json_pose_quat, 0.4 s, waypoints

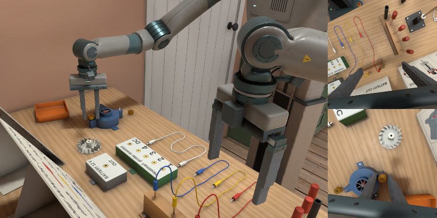R 711 -226 855, 0 1 -100, 97 -25 0, 36. L 579 428 1036, 0 0 -100, 0 100 0, 128. Base. Camera 915 746 1396, -42 -78 -46, -89 45 5
{"right": {"position": [0.711, -0.226, 0.855], "rotation": [0.003, -0.790, -0.614, -0.001], "gripper": 0.036}, "left": {"position": [0.579, 0.428, 1.036], "rotation": [0.001, 0.000, -1.000, 0.001], "gripper": 0.128}, "base": [0.000, 0.000, 0.000]}

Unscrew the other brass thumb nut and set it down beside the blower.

{"right": {"position": [0.711, -0.227, 0.855], "rotation": [0.001, -0.909, -0.416, 0.000], "gripper": 0.000}}
